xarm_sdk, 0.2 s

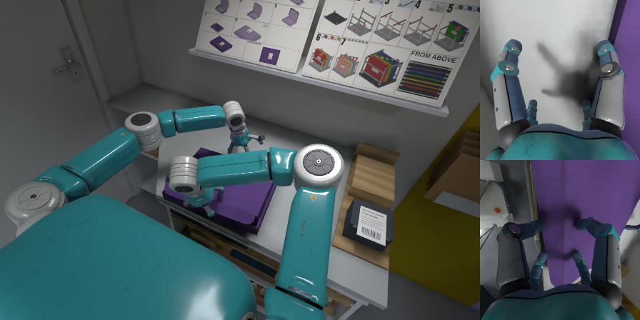R 360 47 85, 42 3 -91, 69 -66 30, 64, tips 0 -39 123, 38 0 123, 0 38 123, -39 0 123. L 679 70 48, 35 -11 -93, -64 -76 -15, 126, tips 0 71 124, 73 0 123, 0 -72 124, -73 0 123. Base. Camera -29 -230 678, 68 31 -67, 46 -89 6
right.set_servo_cartesian([359.6, 47.2, 84.5, 161.7, -17.5, 52.1])
right.set_gripper_position(429)
right.move_thumb(0.0, -38.9, 123.1)
right.move_index(38.3, 0.0, 123.2)
right.move_middle(0.0, 38.3, 123.0)
right.move_ring(-39.4, 0.0, 123.4)
left.set_servo_cartesian([679.4, 70.5, 47.6, -171.1, -19.4, -43.1])
left.set_gripper_position(850)
left.move_thumb(0.0, 71.3, 123.8)
left.move_index(72.6, 0.0, 122.6)
left.move_middle(0.0, -72.4, 123.5)
left.move_ring(-72.8, 0.0, 123.0)
base.move(0.0, 0.0, 0.0)

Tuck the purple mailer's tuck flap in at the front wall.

right.set_servo_cartesian([366.9, 47.9, 82.0, 158.8, -20.2, 53.2])
right.set_gripper_position(424)
right.move_thumb(0.0, -38.4, 123.5)
right.move_index(38.2, 0.0, 123.3)
right.move_middle(0.0, 39.0, 123.0)
right.move_ring(-38.0, 0.0, 123.4)
left.set_servo_cartesian([678.8, 70.3, 47.1, -171.1, -19.3, -43.3])
left.move_thumb(0.0, 73.1, 123.7)
left.move_index(72.5, 0.0, 122.7)
left.move_middle(0.0, -71.5, 123.8)
left.move_ring(-72.4, 0.0, 123.4)
base.move(0.1, 0.0, 0.0)
